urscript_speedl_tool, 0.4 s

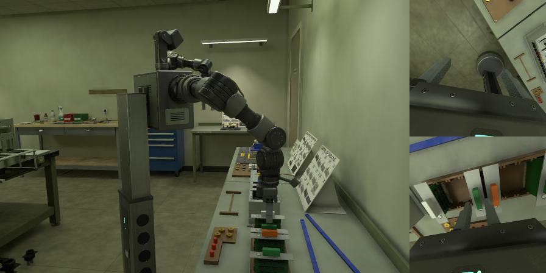R 216 445 1047, 0 100 0, -16 0 -99, 28. L 21 127 2139, 0 100 0, 49 0 -87, 110. Base. Camera 605, 0 15 99, 100 2 0

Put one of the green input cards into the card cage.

speedl(in_tool([-0.001, -0.002, 0.025, 0.00, 0.00, 0.00]), a=5) # right
rq_move(190) # right
speedl(in_tool([0.000, 0.000, 0.000, 0.00, 0.00, 0.00]), a=5) # left
rq_move(0) # left
set_base([0.000, 0.000, 0.000])
